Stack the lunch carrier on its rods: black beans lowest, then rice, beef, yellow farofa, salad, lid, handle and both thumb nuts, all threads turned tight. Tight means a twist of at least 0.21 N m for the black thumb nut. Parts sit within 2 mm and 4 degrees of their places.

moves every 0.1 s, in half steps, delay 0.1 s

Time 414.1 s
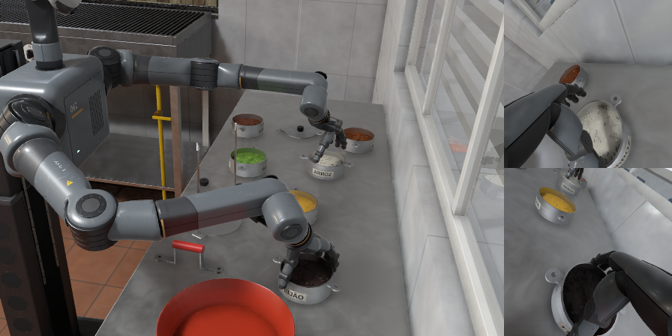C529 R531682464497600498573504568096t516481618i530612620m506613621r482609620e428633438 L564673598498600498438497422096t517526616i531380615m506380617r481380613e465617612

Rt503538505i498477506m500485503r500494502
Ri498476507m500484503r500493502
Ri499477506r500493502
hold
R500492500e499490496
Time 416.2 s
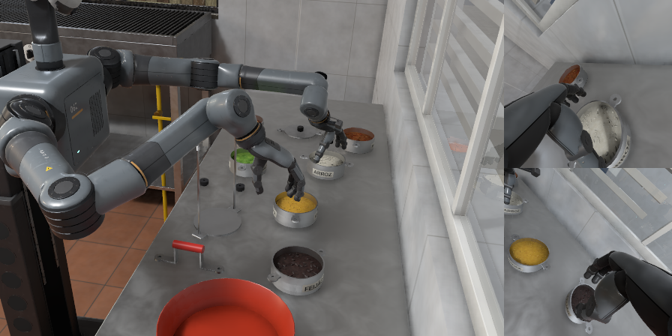C529 R512642487496600500600504507049t516518624i527583625m506585625r483596621e422620430 L564673598498600498438497422096t517526616i531380615m506380617r481380613e465617612

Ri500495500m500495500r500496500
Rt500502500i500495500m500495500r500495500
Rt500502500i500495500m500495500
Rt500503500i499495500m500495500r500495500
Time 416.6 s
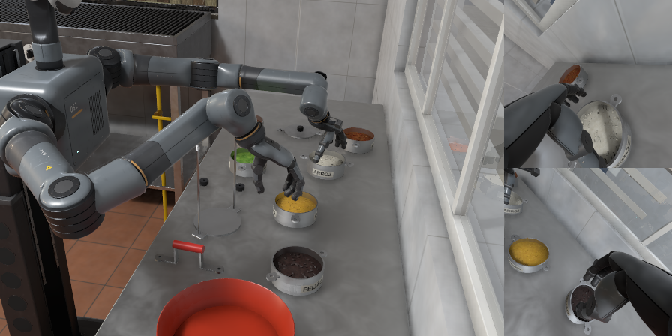C529 R513642487496600500600503507041t517520624i526577625m506578625r484590621e422620430 L564673598498600498438497422096t517526616i531380615m506380617r481380613e465617612

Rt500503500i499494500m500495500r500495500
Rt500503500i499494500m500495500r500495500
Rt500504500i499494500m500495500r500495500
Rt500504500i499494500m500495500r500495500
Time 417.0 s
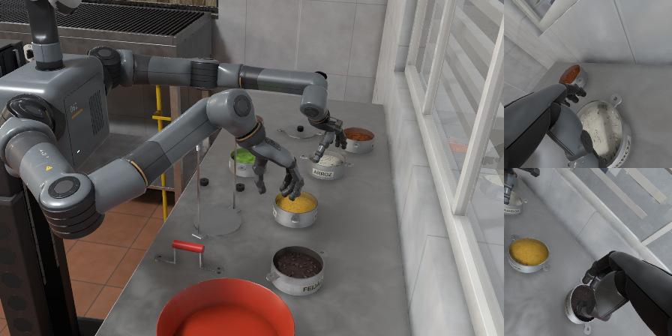C529 R513642487496600500600504507031t517524624i526570625m506572625r484584621e422620430 L564673598498600498438497422096t517526616i531380615m506380617r481380613e465617612

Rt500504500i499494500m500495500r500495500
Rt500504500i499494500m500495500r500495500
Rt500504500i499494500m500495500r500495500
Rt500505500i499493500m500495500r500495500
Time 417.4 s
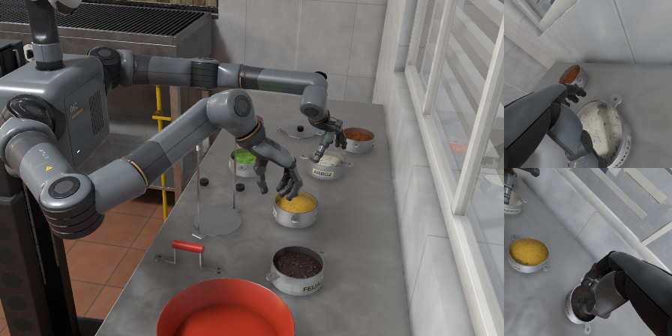C529 R513642487496600500600504507019t517528624i525562625m506565625r485578621e422620430 L564673598498600498438497422096t517526616i531380615m506380617r481380613e465617612

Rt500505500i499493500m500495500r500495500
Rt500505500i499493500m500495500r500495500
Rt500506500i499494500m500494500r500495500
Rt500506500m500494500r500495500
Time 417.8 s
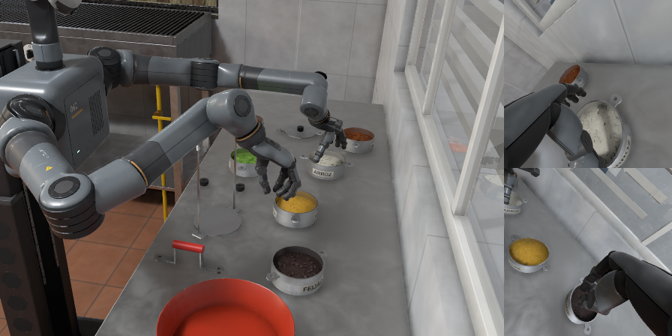C529 R513642487496600500600504507006t517534624i524554626m506559625r485572621e422620430 L564673598498600498438497422096t517526616i531380615m506380617r481380613e465617612

R500498500t500500499i500504499m500500499r501490500
R500484500t500492500i501512500m500508500r500495500
R500470500t500486500i502517500m500514500r500503500
R498466501t500483500i502518500m500517500r499510500
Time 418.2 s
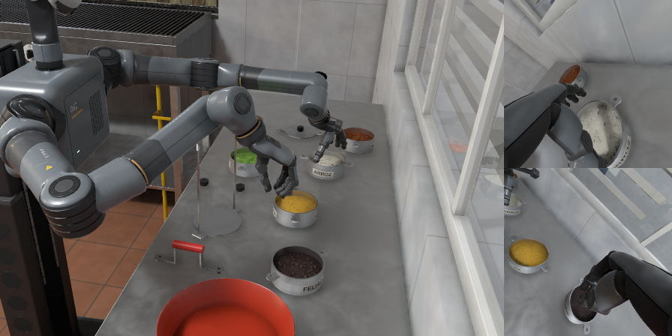C529 R513639487496600500600503507011t517533624i525559625m506561625r486564621e423619430 L564673598498600498438497422096t517526616i531380615m506380617r481380613e465617612

R498470501t500482500i502518500m500516500r499514500
R500480500t500482500i502518500m500518500r499516500
R500492500t500482500i502518500m500518500r498518500
Rt500482500i502517500m500518500r498518500
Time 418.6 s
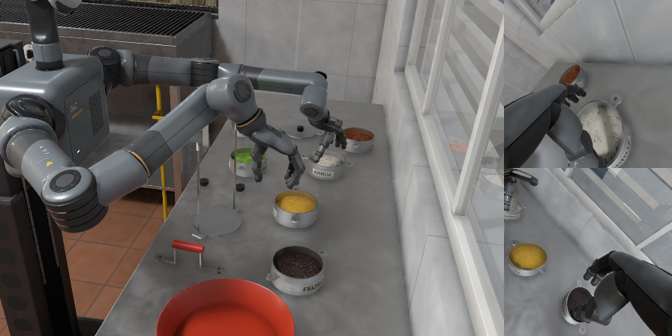C529 R513634487497600500600503507056t517511624i527583625m506583625r484582621e424617430 L564673598498600498438497422096t517526616i531380615m506380617r481380613e465617612

Rt500482499i502517499m500517500r498517499
Rt500483497i502516497m500517499r499515499
Rt500484494i502516494m500517496r498518495
Rt500483492i502516491m500517491r499513495
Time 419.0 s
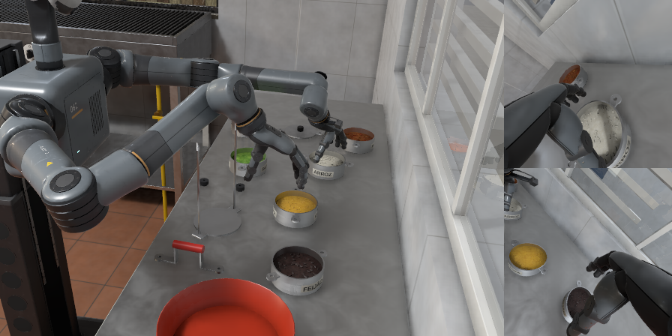C529 R513634487496600500600504507096t517488622i529605623m506606624r482604621e424617430 L564673598498600498438497422096t517526616i531380615m506380617r481380613e465617612

Rm500512493r499511494
Rt500492497r499508495
R502502499500502500500
R504510495500510500500t500498499
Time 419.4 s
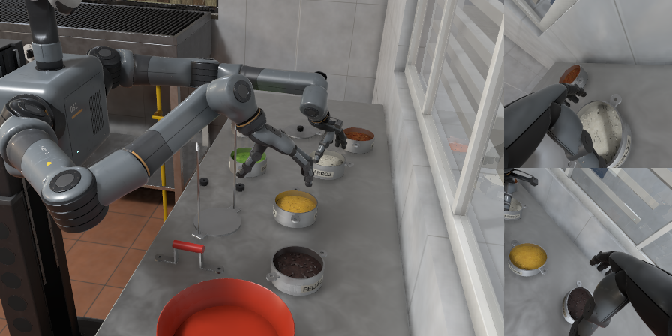C529 R513634487497600500600503507096t517475617i530619615m506620617r481619613e424617430 L564673598498600498438497422096t517526616i531380615m506380617r481380613e465617612

R509518492500518500500t500496498
R514528488500526500500
R516534484500534500500t500499499
R516536484500536500500
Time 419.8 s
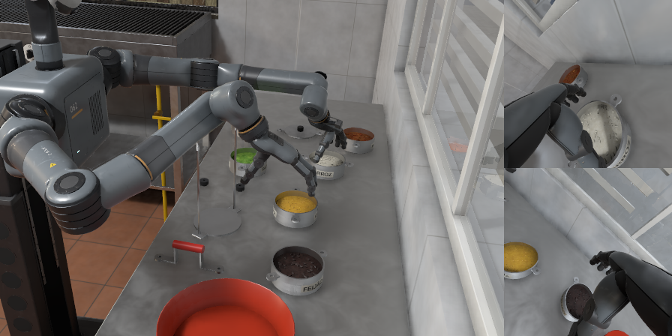C529 R515639485496600501599504491096t517475617i531619615m506620617r481620613e425618431 L564673598498600498438497422096t517526616i531380615m506380617r481380613e465617612

R516538484498536501500
R517538482498536501500
R518536483499536498500
R518538483499536498500
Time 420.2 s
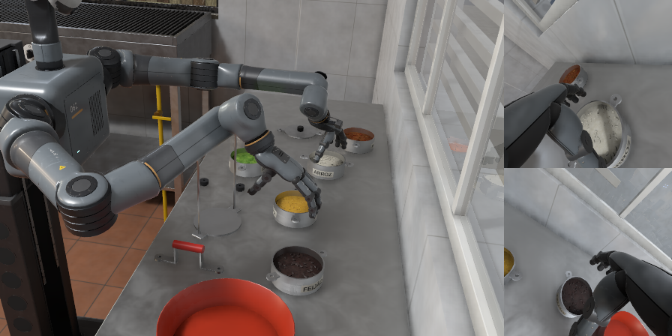C529 R519647481497600502593504463096t517473615i531619615m506620617r481620613e427621434 L564673598498600498438497422096t517526616i531380615m506380617r481380613e465617612

R516536484500536500500
R516536484498536501500
R518536483498536501500e516508520
R519538485500536500500e517508522
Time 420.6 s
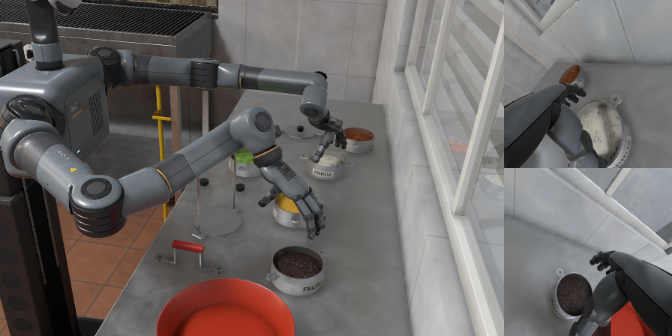C529 R523655478497600502579504439096t517473615i531619615m506620617r481620613e431625438 L564673598498600498438497422096t517526616i531380615m506380617r481380613e465617612

R518536483499536498500
R516536484500536500500
R516538484500536500500
R516540484498534501500
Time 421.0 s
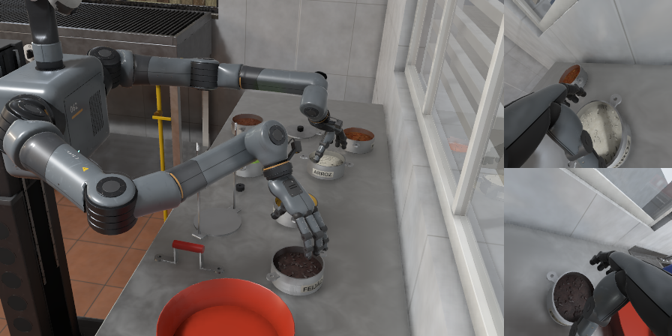C529 R527664474498600503559504419096t517473615i531619615m506620617r481620613e435627444 L564673598498600498438497422096t517526616i531380615m506380617r481380613e465617612

R513538487498528501500
R507534493499516498500
R503526498499506498500
R499514498
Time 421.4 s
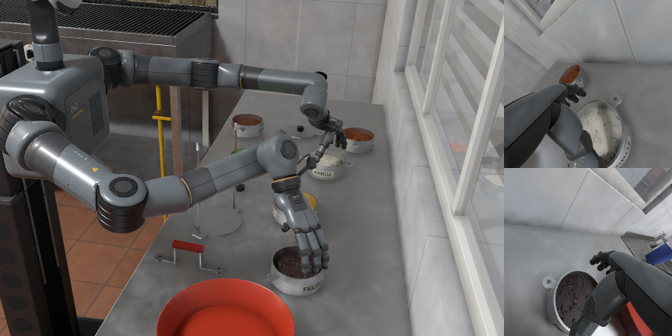C529 R529672471498600503544503410096t517473615i531619615m506620617r481620613e438631450 L564673599498600498438497421096t517526616i531380615m506380617r481380613e465617612

hold
hold
hold
R500510500
R500522500
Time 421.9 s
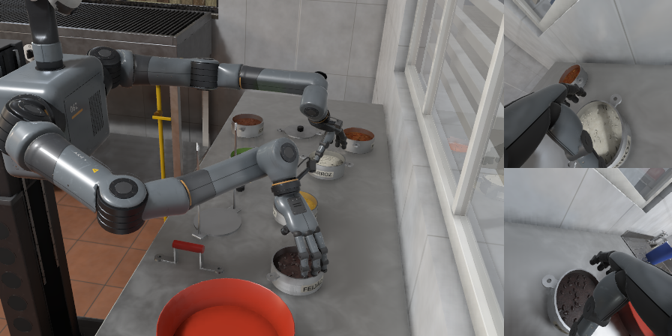C529 R529673471498600503543503410096t517473615i531619615m506620617r481620613e438631450 L564673598498600498438497422096t517526616i531380615m506380617r481380613e465617612

R500530500
R500530500
R498526501
R498520501e496502498
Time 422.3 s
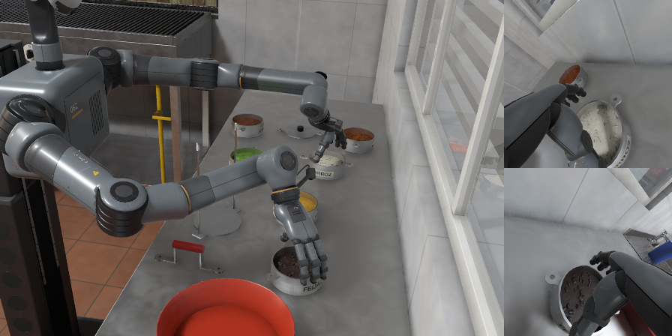C529 R529679471498600503543503410096t517473615i531619615m506620617r481620613e438634451 L564673598498600498438497422096t517526616i531380615m506380617r481380613e465617612

R500512500
R499502498502502499500
hold
R500500500500500500500
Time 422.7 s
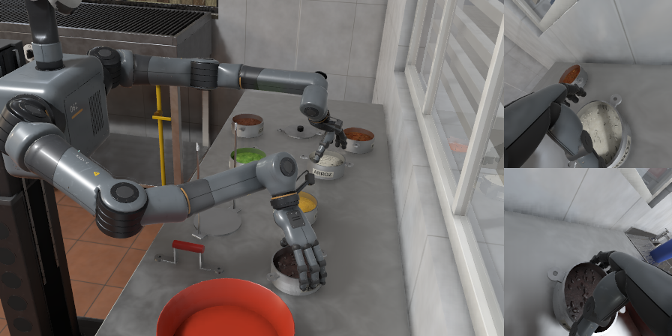C529 R529682471499600503543503410096t517473615i531619615m506620617r481620613e437634451 L564673598498600498438497422096t517526616i531380615m506380617r481380613e465617612

hold
Ri500498501m500497502r500497502
Rt500503501i500496503m500494503r501495503
Rm500494504r500495503
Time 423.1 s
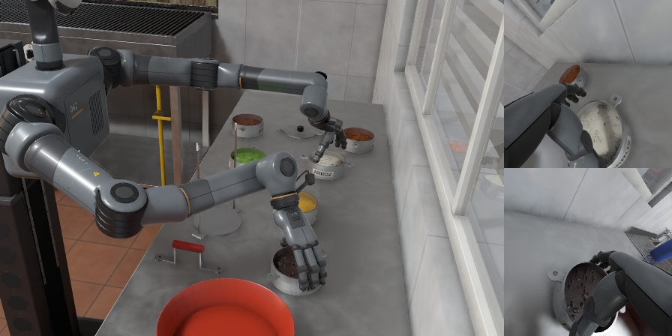C529 R529682472499600503543503410096t517473615i530619615m506620617r481620613e437634451 L564673598498600498438497422096t517526616i531380615m506380617r481380613e465617612

Ri500496503m500499500r500496503
Rt500504501i500501499m500501499r500496503
Rt500505502r500496503
Rr500495503
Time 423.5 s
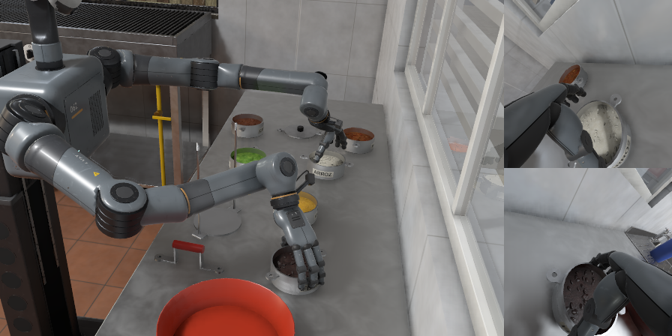C529 R529681471499600503543503410096t517477617i530615618m506616619r481614617e437634451 L564673598498600498438497422096t517526616i531380615m506380617r481380613e465617612

Rt500503502r501495503
Rt500503501i500499501m500499500r500501499
Rt500515504i500492503m500495501
Rt500530506i499484506m500491503
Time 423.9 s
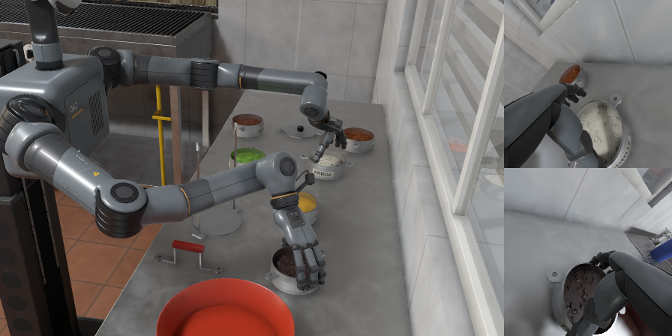C529 R529681472499600503543503410096t517481619i530616617m506617618r482611619e437634451 L564673598498600498438497422096t517526616i531380615m506380617r481380613e465617612

Rt500538505i499481506m500488503r500496501
Ri499482505m500487503r500495502
Rt502535504i499482505r500495502
Ri499482505m500486503r500495502
Ri499482505r500494502
Ri499482505r500494502
R499498498
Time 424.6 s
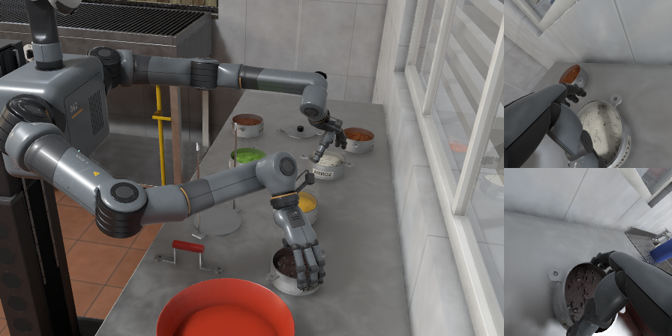C529 R529681472499600503543503410096t516486620i530613618m506616619r482611619e437634451 L564673599498600498438497422096t517526616i531380615m506380617r481380613e465617612

R499484498
R500464500
R496440508
R488424515500498500500
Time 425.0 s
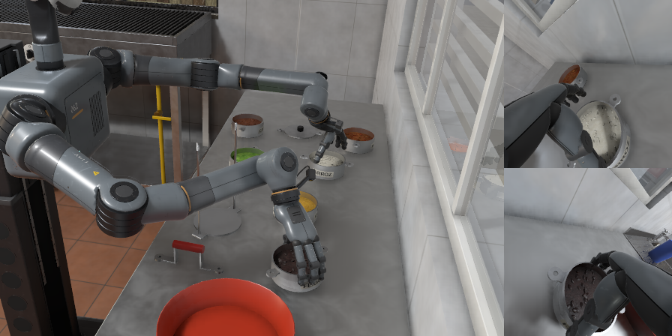C529 R529677471498600503543504410096t517487620i530613618m506616619r482611619e438633450 L564673598498600498438497422096t517526616i531380615m506380617r481380613e465617612

R476418526500494500500
R467420537500492500500e498474487
R458424545500490500500e499476488
R454420553500488500500e502466489
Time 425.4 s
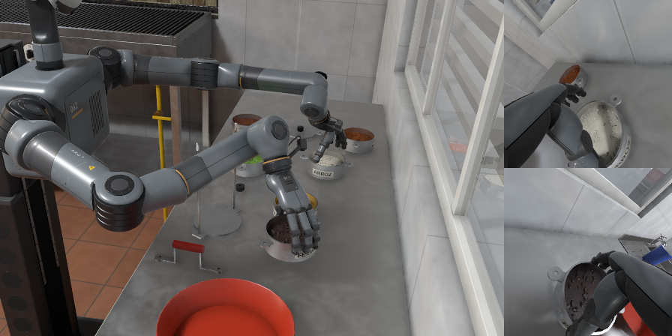C529 R523660478499600503547503412096t517487621i530613618m506617619r482611619e438628448 L564673598498600498438497422096t517526616i531380615m506380617r481380613e465617612

R450418558498488501500e503442486
R450418558498488501500i499481506r500495502e503422486
R449420556501488502500i499481506r500495502e503414491
R449420556501490502500i499481506r500495501e501408497 Le500504500
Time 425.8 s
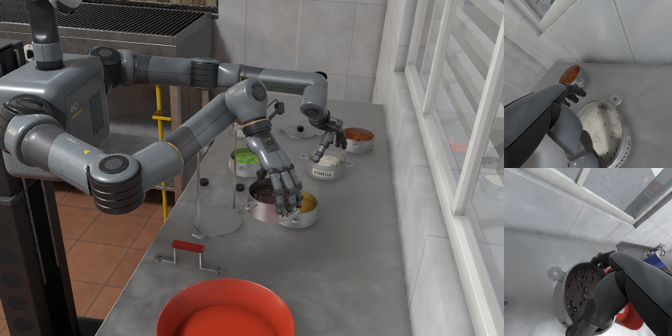C529 R513643490499600502555503417096t517487621i530614618m506617619r482612619e438617445 L564673598498600498438497422096t517526616i531380615m506380617r481380613e465617612

R449418556499490503500t500533503i499480506m500485503r500496501e499402506
R450416558498488501500i499480506r500495501e495402511
R450418558500488500500i499480506r500493502e490406514
R449420556501488502500i499480506r500493502e485404520
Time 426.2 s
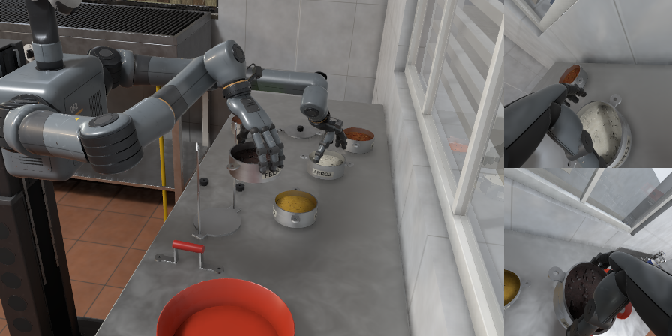C529 R502626503498600502562502422096t517487621i530614618m506617619r482612618e438597446 L564673598498600498438497422096t517526616i531380615m506380617r481380613e465618612

R446428559501488502500i499480506r500493502e481406525
R441440566500490500500i499480506r500493502e478408532
R437466571500492500500i499480506r500493502e478416539
R437498571500494500500i499480506r500493502e479428541
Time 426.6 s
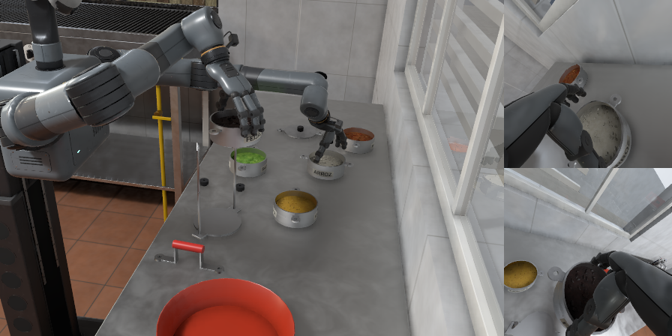C529 R489612516498600502568503427096t517487621i530614618m506617619r482612618e434576451 L564673598498600498438497422096t517526616i531380615m506380617r481380613e465618612

R452528554500496500500t500532503i499480506r500493502e483446536
R472546531i500480506r500493502e488466525
R489544512i500480506r500493502e497488514
R497530502i500480506r500493502e503500505
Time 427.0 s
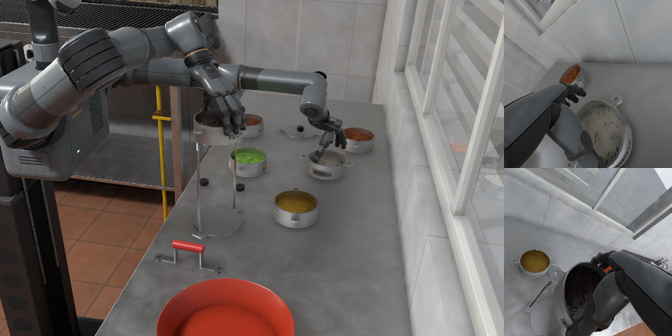C529 R480619526498600501570502428096t517487621i530614618m506617619r482612618e430564458 L564673599498600498438497421096t517526616i531380615m506380617r481380613e465618612

R499516498i500480506r500493502
Ri500480506r500493502
Rt499532503i500480506m500484503r500493502
Ri500480506r500493502
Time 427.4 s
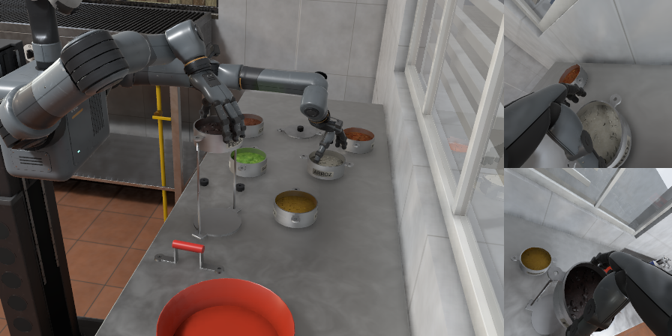C529 R480623526498600502570503429096t517487621i530614618m506617619r482612618e431564459 L564673598498600498438497422096t517526616i531380615m506380617r481380613e465618612

Ri500480506r500493502
Ri500480506r500493502
R500498500498498501500i500480506r500493502
R499500498499498503500i500480506r500493502
R497502499t500531503i500480506r500493502
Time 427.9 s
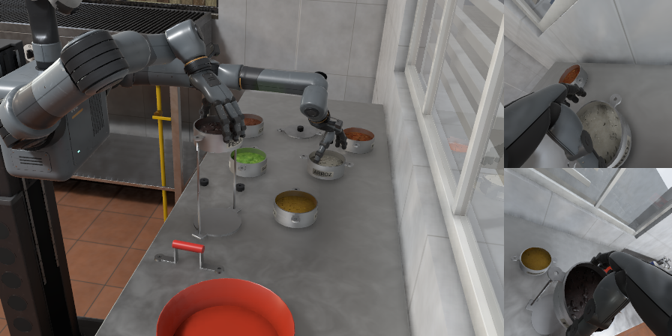C529 R480623526498600502570503429096t517487621i530614618m506617619r482612618e431564459 L564673598498600498438497422096t517526616i531380615m506380617r481380613e465618612

R497504499500498500500i500480506r500493502
R500506500i500480506r500493502
R500506500i500480506r500493502
R500506500i500480506r500493502
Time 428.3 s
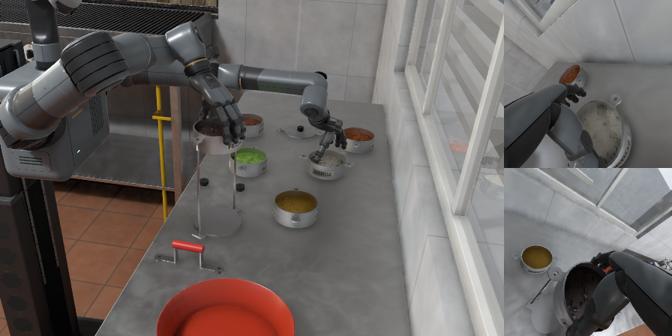C529 R480624526497600502571503430096t517487621i530614618m506617619r482612618e431565458 L564673598498600498438497422096t517526616i531380615m506380617r481380613e465618612

R497508499i500480506r500492502
R497508499i500480506r500492503
R500508500i500480506r500493502
R500504500i500480506r500492503
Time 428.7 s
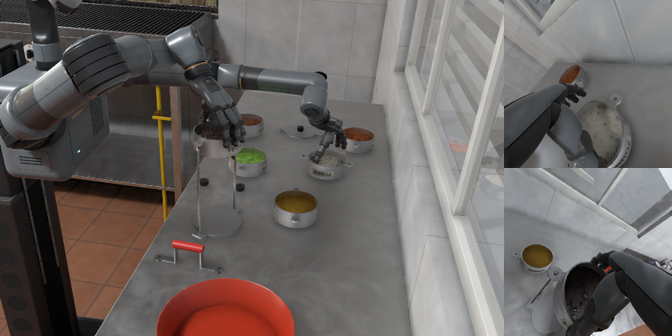C529 R480626526497600502571503430096t517487621i530614618m506617619r482611618e431566458 L564673598498600498438497422096t517526616i531380615m506380617r481380613e465618612

Ri500480506r500492503
Ri500480506r500492503
Rt499530503i500480506r500494502
Ri500480506r500496501
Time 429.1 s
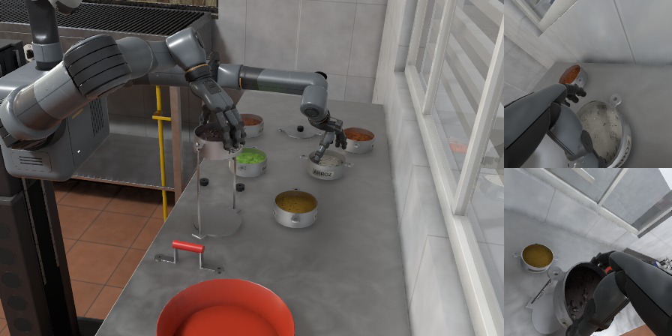C529 R480627526497600502571503430096t517487621i530614618m506617619r482612619e432566458 L564673598498600498438497422096t517526616i531380615m506380617r481380613e465618612

Ri500480506r500495501
R500502500i500480506r500494502 L499500498
R498518501i500480506r500492503 L498504497497500499500
R497536499i500480506r500491503 L497512492496498501500
R499554498i500480506r500494502 L498520494
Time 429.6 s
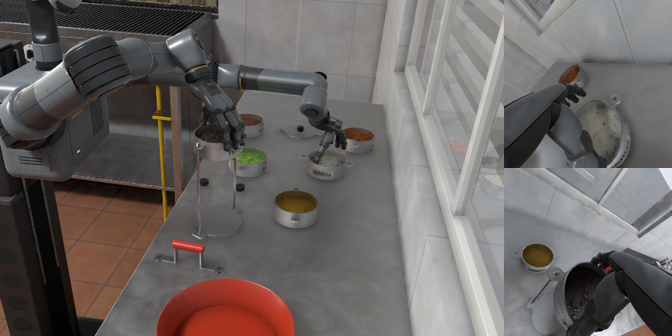C529 R480629526497600502571503430096t517487621i530614618m506617619r482612619e432567458 L564673598498600497438497422096t517526616i531380615m506380617r481380613e465618613

R500566500i500480506r499495502 L499524496
R500574500i500480506r499495502e518522509 L498524501
R498572501500502500500i500480506r499495502 L499518503
R498570501i500480506r499495501 L498510501
